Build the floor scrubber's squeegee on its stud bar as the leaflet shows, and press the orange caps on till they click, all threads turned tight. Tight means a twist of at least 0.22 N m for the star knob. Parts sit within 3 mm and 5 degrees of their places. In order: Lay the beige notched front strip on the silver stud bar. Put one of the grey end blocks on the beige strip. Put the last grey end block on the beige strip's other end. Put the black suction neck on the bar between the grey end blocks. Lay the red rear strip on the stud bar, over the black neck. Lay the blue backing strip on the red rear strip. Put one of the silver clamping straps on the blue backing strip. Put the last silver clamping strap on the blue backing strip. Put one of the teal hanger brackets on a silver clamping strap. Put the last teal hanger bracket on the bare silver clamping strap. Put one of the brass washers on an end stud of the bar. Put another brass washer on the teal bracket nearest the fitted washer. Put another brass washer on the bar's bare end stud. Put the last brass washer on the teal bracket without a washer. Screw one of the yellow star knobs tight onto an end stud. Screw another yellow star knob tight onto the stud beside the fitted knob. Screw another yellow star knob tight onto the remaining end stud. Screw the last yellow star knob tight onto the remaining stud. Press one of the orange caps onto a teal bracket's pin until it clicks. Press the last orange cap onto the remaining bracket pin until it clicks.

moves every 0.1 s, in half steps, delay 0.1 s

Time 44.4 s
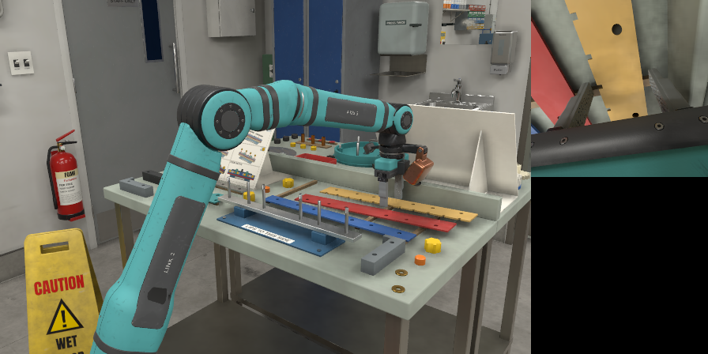C516 R588609561503600497566501575074

R499498498499500498460
R499498498499500498460
R499498498500500500460
R497498500500500500490
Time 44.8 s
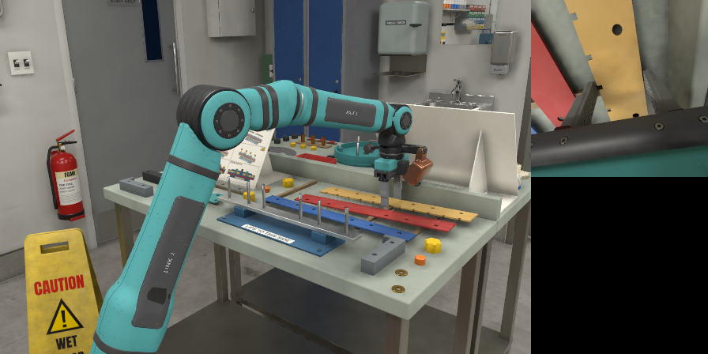C516 R588609561503600497566501575057

R497498500500500500490
R497498500500500500490
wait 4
R497476500
R495450497
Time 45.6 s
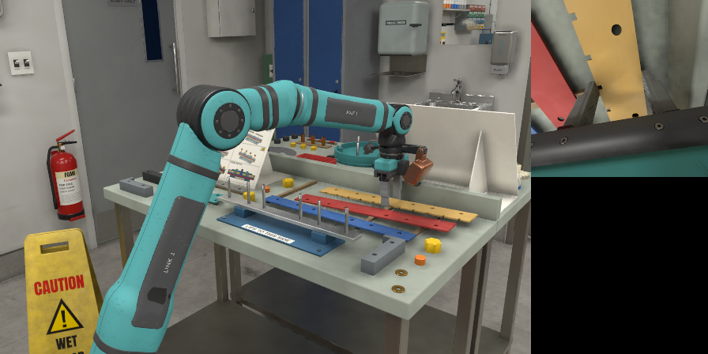C516 R588609561503600497566501575057

R483414493
R470388487
R445378476
R423384464
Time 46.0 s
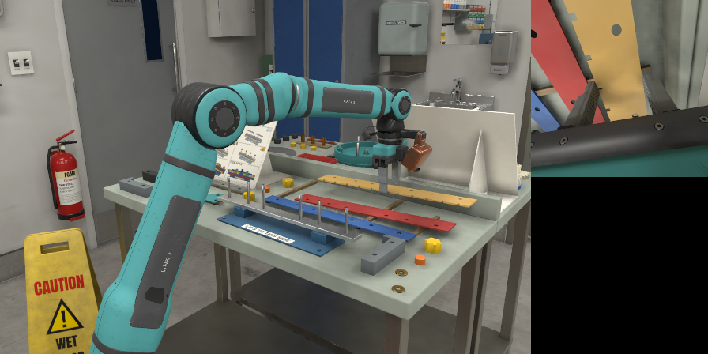C516 R585596560503600497566501575057

R397406452501500502500
R380430443
R368458438
R363476434501500502500
